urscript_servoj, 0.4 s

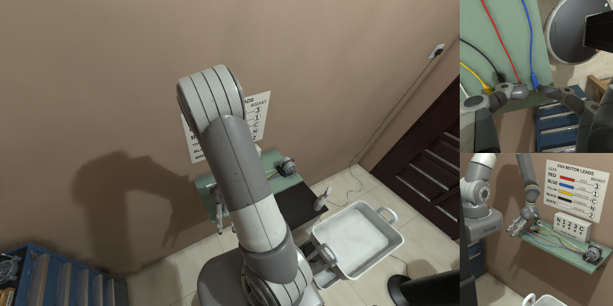R joints -17 32 -20 136 -128 -23 -26, 413 9 38, -2 7 -100, -98 22 4, 24, tips 0 -25 158, 30 125 157, 0 22 160, -30 125 157. Torso joints 909. Base. Camera 14 129 857, 64 -24 -73, -35 -94 0
servoj([-0.3046, 0.5648, -0.3512, 2.3765, -2.2345, -0.4086, -0.4469])
rq_move(215)
set_thumb([0.000, -0.025, 0.158])
set_index([0.030, 0.125, 0.157])
set_middle([0.000, 0.022, 0.160])
set_ring([-0.030, 0.125, 0.157])
set_torso([0.909])
set_base([0.000, 0.000, 0.0000])

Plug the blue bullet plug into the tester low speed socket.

servoj([-0.2027, 0.6466, -0.2432, 2.3577, -2.1591, -0.3152, -0.5840])
rq_move(230)
set_thumb([0.000, -0.020, 0.158])
set_middle([0.000, 0.017, 0.160])
set_base([0.000, 0.000, -0.0002])
